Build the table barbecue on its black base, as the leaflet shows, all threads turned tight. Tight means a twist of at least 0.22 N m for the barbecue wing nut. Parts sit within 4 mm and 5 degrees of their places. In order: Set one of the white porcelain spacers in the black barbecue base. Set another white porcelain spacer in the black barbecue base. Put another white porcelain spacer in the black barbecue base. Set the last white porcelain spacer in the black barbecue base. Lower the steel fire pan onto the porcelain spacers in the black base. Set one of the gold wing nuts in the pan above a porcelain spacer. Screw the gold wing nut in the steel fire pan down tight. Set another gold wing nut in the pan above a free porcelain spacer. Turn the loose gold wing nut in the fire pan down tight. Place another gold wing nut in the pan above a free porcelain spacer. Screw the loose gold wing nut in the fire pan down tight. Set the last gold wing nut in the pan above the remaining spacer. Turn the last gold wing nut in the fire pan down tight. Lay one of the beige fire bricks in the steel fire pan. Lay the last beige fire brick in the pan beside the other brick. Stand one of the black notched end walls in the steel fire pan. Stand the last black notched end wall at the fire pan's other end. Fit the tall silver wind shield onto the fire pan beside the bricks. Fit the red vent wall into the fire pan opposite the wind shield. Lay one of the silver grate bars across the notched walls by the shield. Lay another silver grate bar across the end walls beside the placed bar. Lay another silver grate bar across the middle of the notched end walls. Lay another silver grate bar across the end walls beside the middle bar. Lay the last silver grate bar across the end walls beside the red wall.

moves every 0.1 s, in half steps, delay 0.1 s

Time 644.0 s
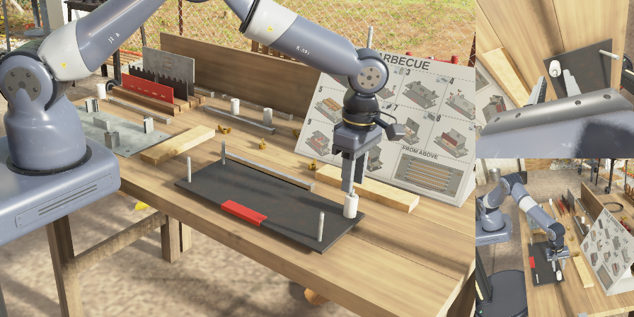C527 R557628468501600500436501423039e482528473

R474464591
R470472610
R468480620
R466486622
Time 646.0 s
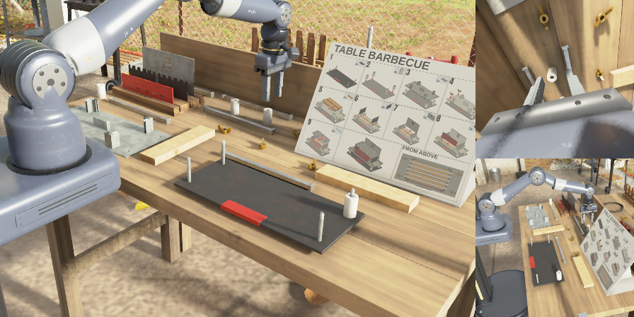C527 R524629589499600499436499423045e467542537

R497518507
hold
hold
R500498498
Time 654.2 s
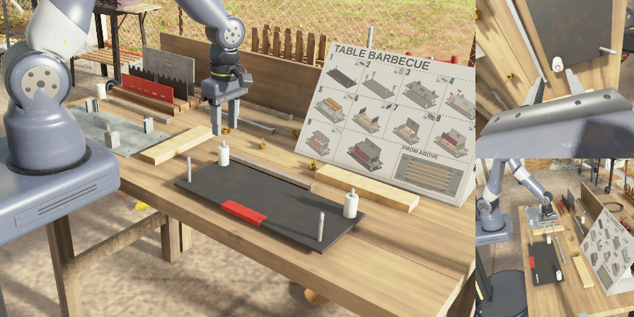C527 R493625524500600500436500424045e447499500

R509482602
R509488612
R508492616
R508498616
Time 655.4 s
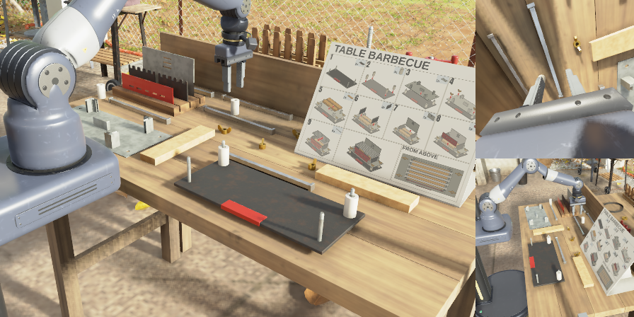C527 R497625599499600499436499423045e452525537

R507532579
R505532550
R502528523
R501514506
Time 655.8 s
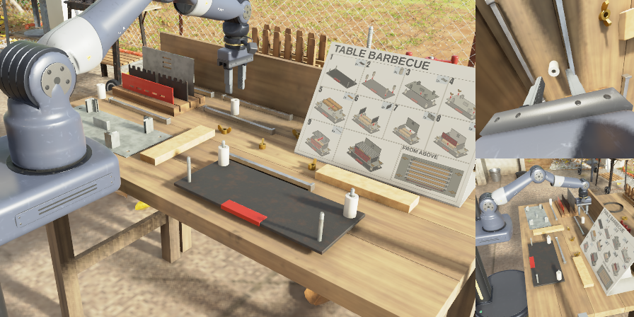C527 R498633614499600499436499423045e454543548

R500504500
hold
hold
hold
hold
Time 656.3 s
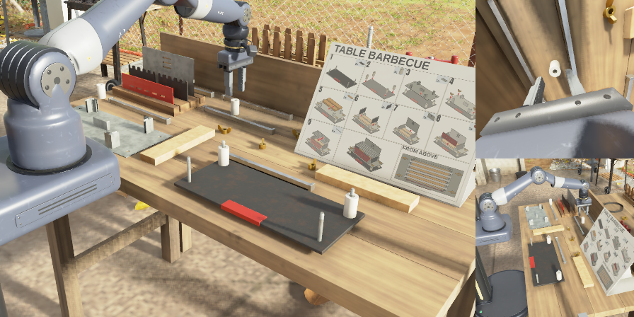C527 R498634615499600500436499423045e454545549

R501514496500500500493
R501530496
R501540496
R499540496
R499534496
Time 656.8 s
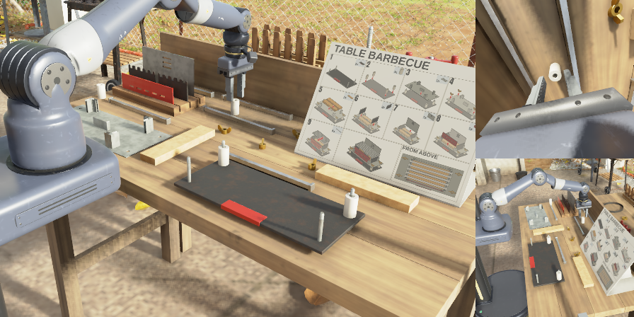C527 R498640614499600499436499423038e455548550

R500524498
R500514498
hold
hold
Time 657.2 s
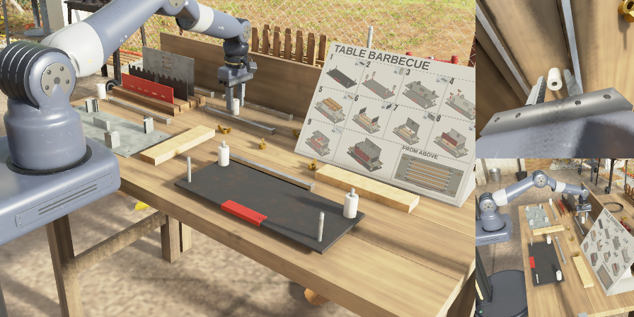C527 R498646614499600499436499423038e455551550

R498498498500500500462
hold
hold
hold
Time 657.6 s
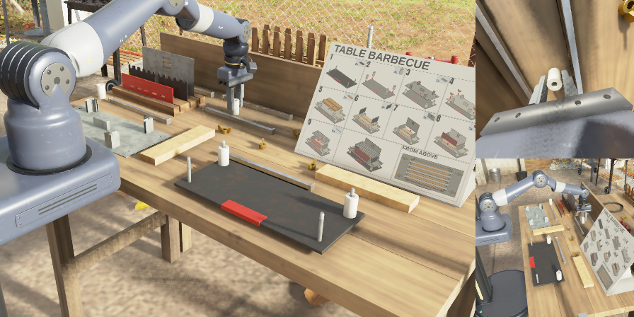C527 R498646614499600499436499423025e455551550

hold
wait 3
R499478496
R498456489
R494444470
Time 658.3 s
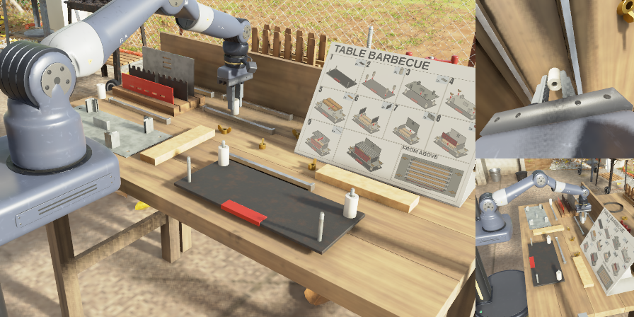C527 R498644614499600499436499423024e455550550

R490446449
R486446426
R481450409
R477454398
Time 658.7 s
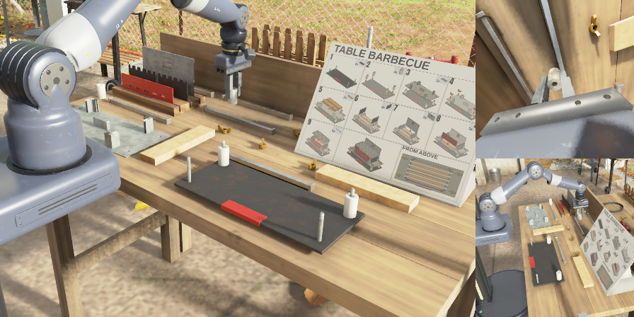C527 R496633604500600500436499423024e453533543

R477458390
R475464387
R475470387
R473474387
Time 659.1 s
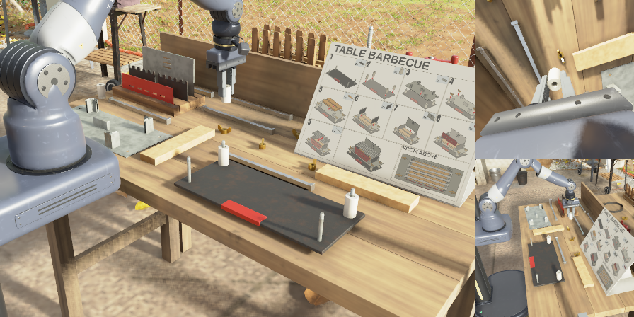C527 R492624580500600500436500423024e448513528

R474476385
R474478383
R476480385
R476484385
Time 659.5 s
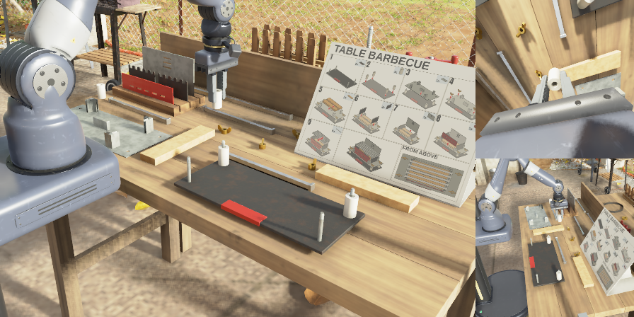C527 R486618555500600500436500423024e442501512

R476486383
R474488383
R474492385
R476498385
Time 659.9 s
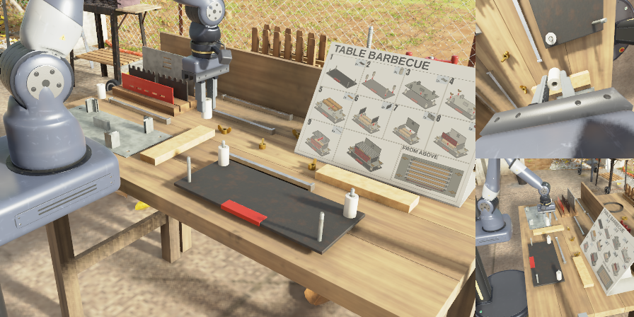C527 R482615533499600500436500423024e434493498

R477502388
R479510398
R482518415
R490524447498498500500
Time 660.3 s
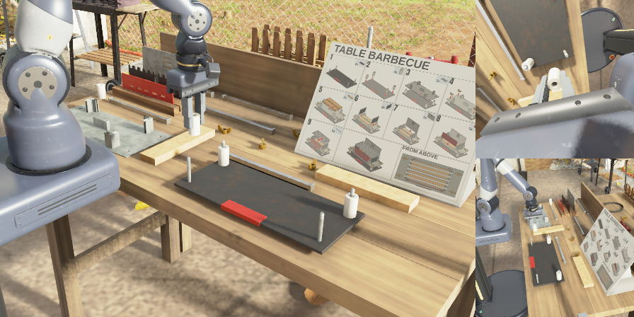C527 R476616506499600501436500424024e428489487

R496526477
R501518494
R500506498
hold
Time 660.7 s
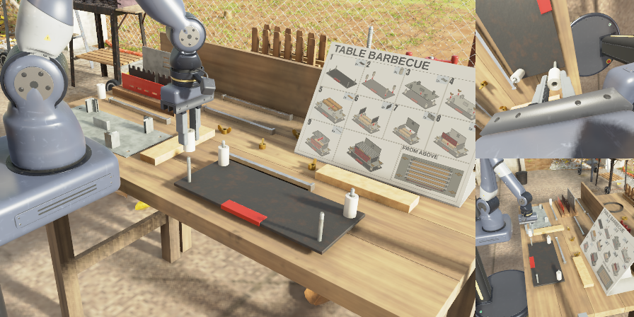C527 R474620499499600500436500423024e431490486

hold
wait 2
R502500500
hold
hold
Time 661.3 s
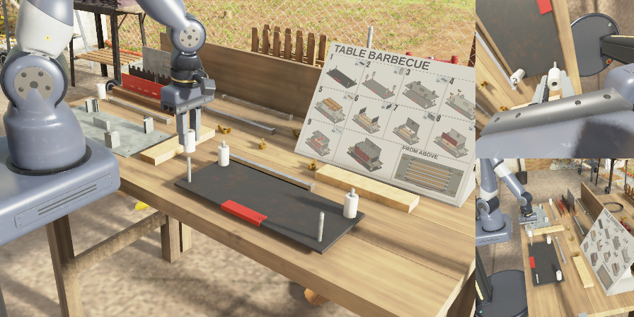C527 R474621499500600500436500423024e431490486

R500500500
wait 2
R496498501
R494502501
R496512501
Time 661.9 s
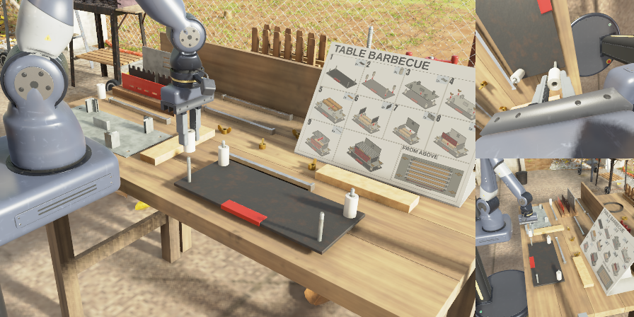C527 R474621499500600500436500423024e431490486

R500522500
R500524500
R500520500
R498510500
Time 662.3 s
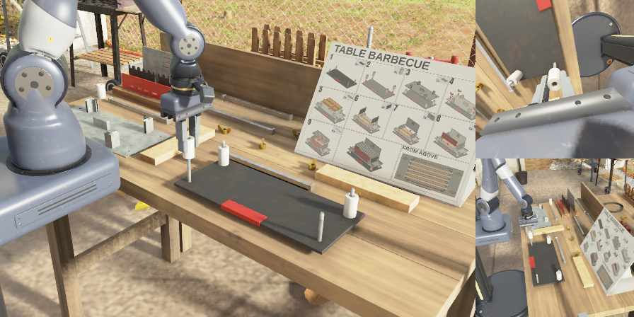C527 R474625499499600500436499423024e435492487

hold
hold
hold
R500520500
R500542500
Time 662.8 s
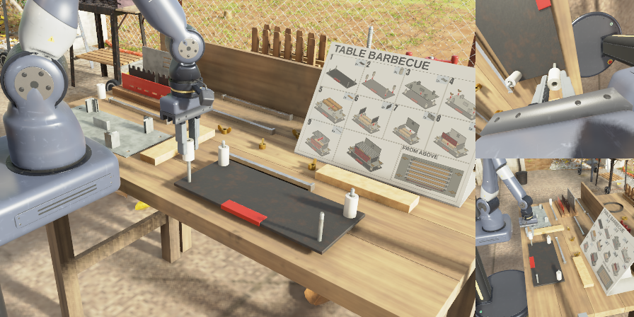C527 R474626499500600500436500423024e436492488

R500552500
R500552500
R500542500
R500526500
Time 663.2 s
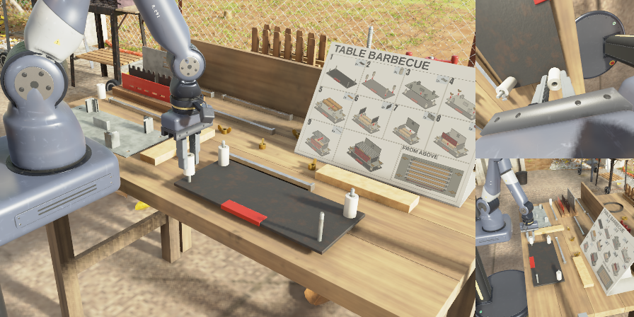C527 R474637499499600500436499423024e448498491

R500512500
hold
hold
R498500500502500500512
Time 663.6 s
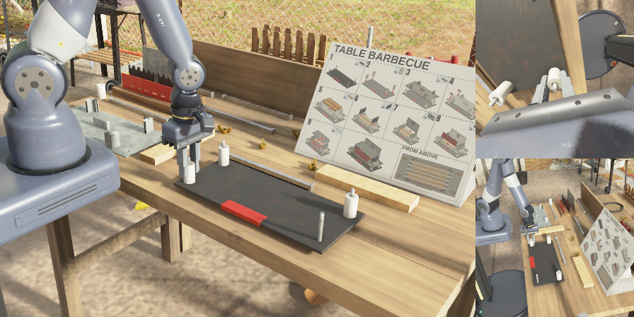C527 R474641499499600500436499423024e452500492

hold
hold
hold
hold
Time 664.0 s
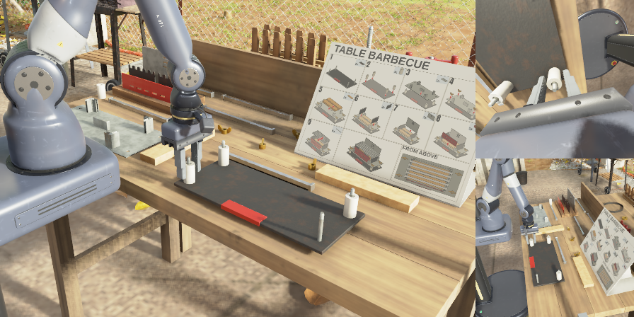C527 R474641499499600500436500423036e452500492

hold
R500474500
R500448500
R498436500
R497436506500500500509
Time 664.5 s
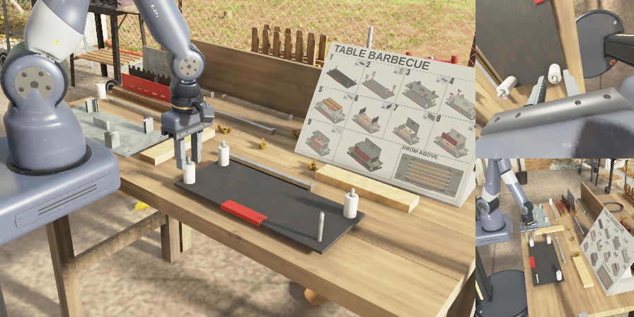C527 R474633499499600501436500423036e446496490

R484450528
R469466553500498500500
R456476579500496500500
R447482596500494500500
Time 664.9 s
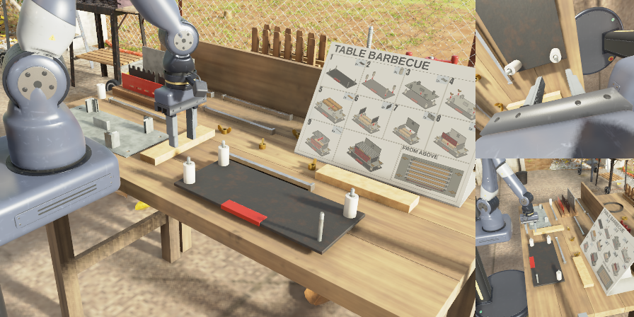C527 R469623507500600500437500422045e432491489

R441486605500494500500
R441490607502494500500
R439494606502494502500
R440496609502496502500
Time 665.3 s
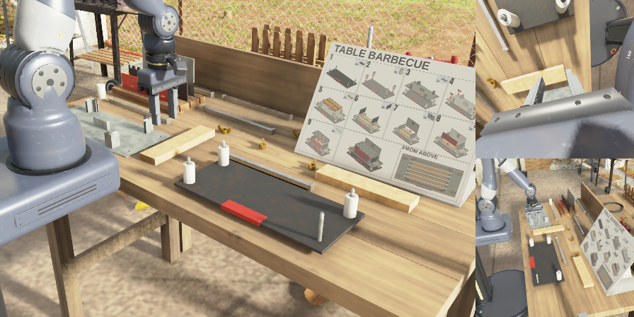C527 R456620530500600500441500419045e424490496

R440496609502496502500
R441498607502494500500
R441500607502494500500
R438502610502494502500
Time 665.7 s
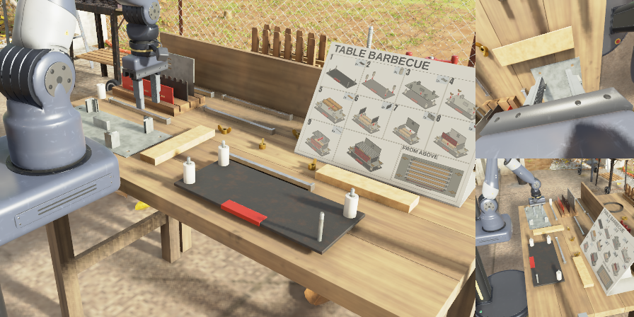C527 R442620553500600499444500417045e421492506

R440502609502494502500
R441504607
R440504609502496500500
R440504609502494500500
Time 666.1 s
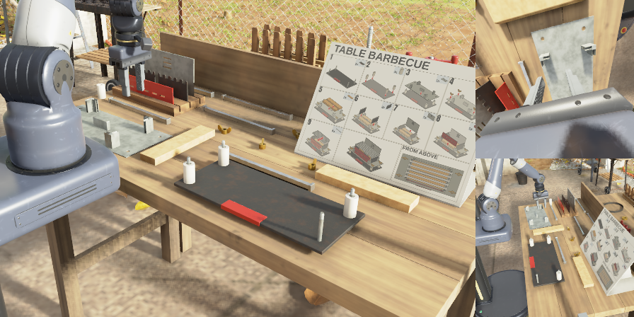C527 R429620577500600499447499415045e417497520

R441506607502494502500
R441508607502494502500
R441508607502494500500
R441508607502494500500
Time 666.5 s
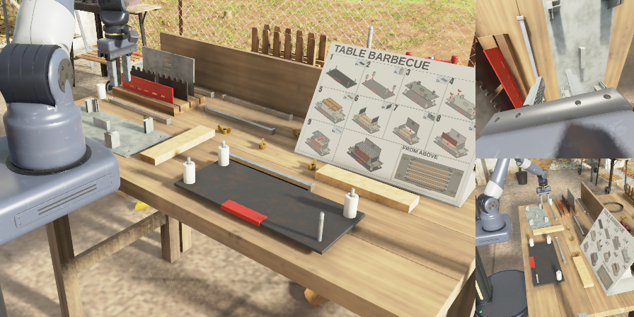C527 R415622600500600499451499413045e411506535

R441510605
R441512605502496500500
R443514603502494500500
R444516601502494502500
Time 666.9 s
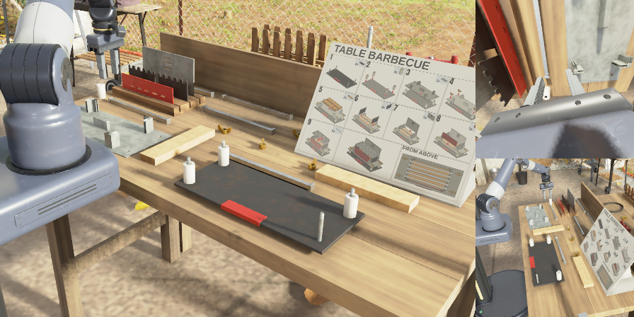C527 R401625624500600499454499411045e405520549

R447522594502494502500
R456526581502496500500
R469528553
R487526526502498500500
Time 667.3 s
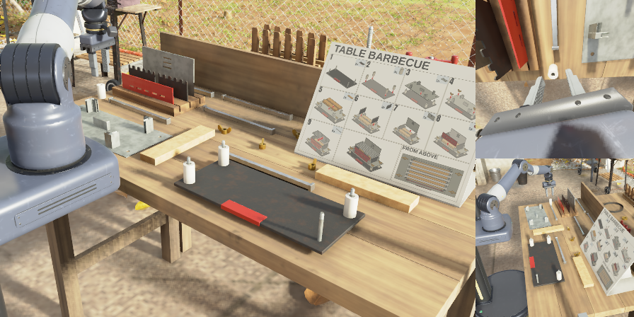C527 R390630643499600499458499409045e399541562

R496514509
hold
hold
hold
hold
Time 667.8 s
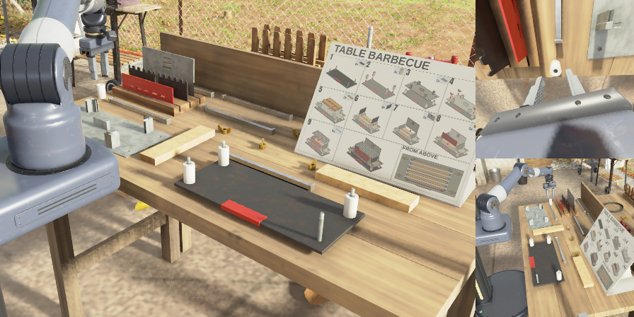C527 R389633645499600500458499409045e398548565

hold
R501496496
hold
R501496496
hold
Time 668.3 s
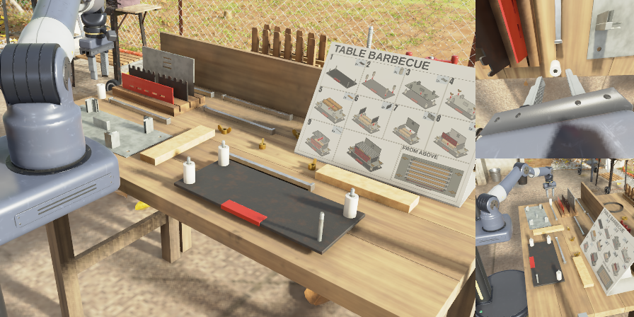C527 R389633645499600500458499409045e398548565

hold
R499514496500500500494
R499532496498500500500
R499542496
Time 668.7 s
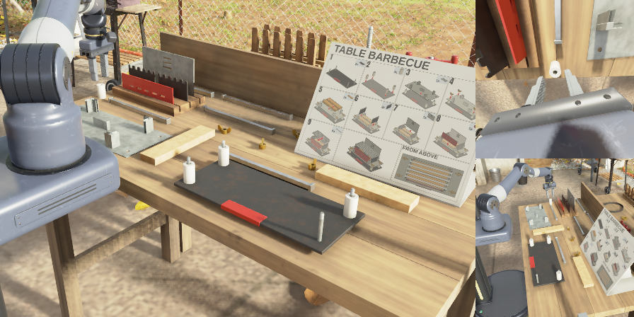C527 R389634645499600500458499409041e398548565

R501542496
R501536496
R500528498
R500512498
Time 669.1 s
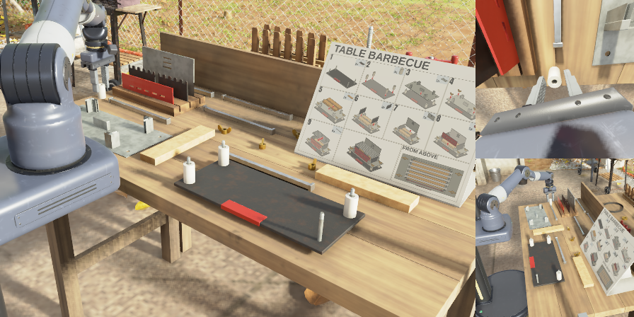C527 R389645644499600499458498409039e398554566

hold
R500498498
R500498498500502500461
hold
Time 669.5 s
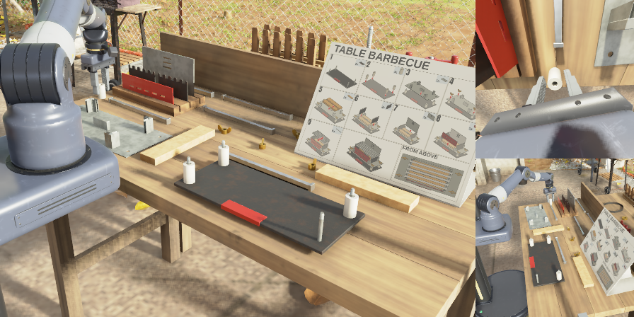C527 R389646645499600499458499409038e398555567

hold
hold
hold
hold
R503480493
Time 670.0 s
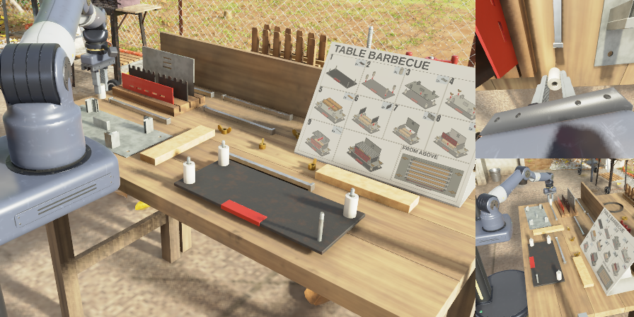C527 R389646645499600499457499410023e398555567

R507462487
R520454471
R534458452
R550458430500502500500
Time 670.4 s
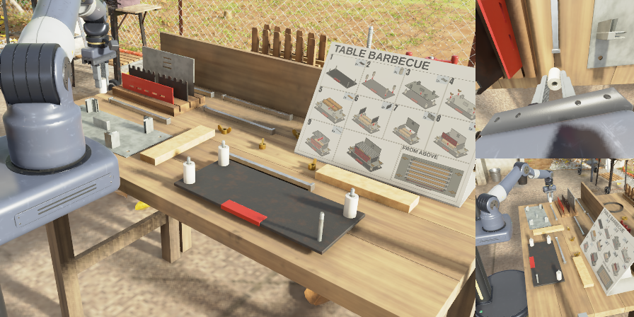C527 R392639640499600499458499409023e399547564

R562460414500504500500
R568464403500504500500
R570470402498504500500
R571474400498504498500
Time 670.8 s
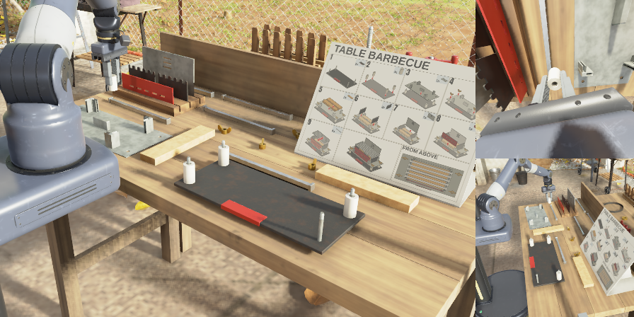C527 R404631625499600500455499410023e406525553

R573474398
R573476398500504500500
R573480398
R573482398498504500500
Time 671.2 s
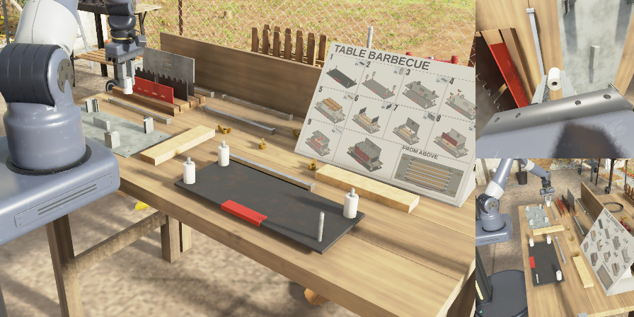C527 R420626603500600500453500412023e413510540

R572482400498504500500
R573484398498504500500
R573484398498504500500
R572484400498504500500
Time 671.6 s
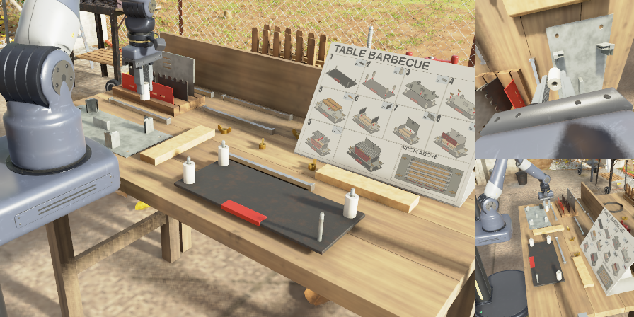C527 R438622579499600499450499413023e420501526

R575486398500504498500
R573488398500504498500
R574488400
R574488400498504500500
